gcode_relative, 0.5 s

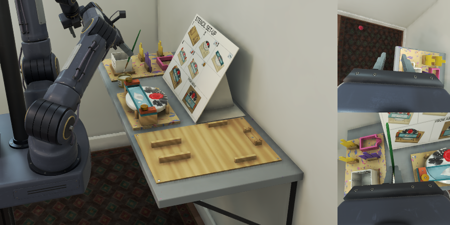R 411 355 139, 62 5 -78, -4 -99 -9, 5. L 248 599 165, 23 49 -84, 96 0 27, 45. Base. Camera 42 -1453 838, 25 85 -47, 96 -29 -1

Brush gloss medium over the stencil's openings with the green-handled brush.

T1 G91 G1 X0.0 Y0.0 Z0.0 A0.0 B0.0 C0.0 S0.4
